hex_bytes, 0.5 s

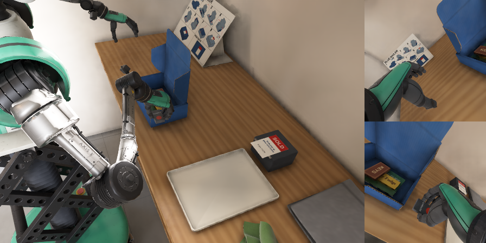R -55 696 762, -2 100 8, 90 -2 44, 31, tips 15 19 125, 21 65 126, 4 65 125, -12 64 122, -27 62 109. L -236 627 1215, 23 97 6, -95 24 -21, 84, tips 15 3 125, 21 -96 126, 4 -97 126, -13 -97 121, -28 -97 106. Base. Camera 1573, 3 69 72, 100 -5 0

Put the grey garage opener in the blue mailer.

D229488D6800800800D3F80080080080080080080080080080080080080080080080080080080080080021B800800800800800800800800800800800800800800800800800800
